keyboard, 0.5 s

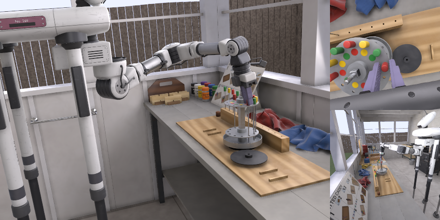R 307 315 1203, 19 98 5, 28 0 -96, 20. Base. Camera 1376, -2 26 97, 100 8 0

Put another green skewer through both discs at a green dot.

> d3 r57 w36 z14
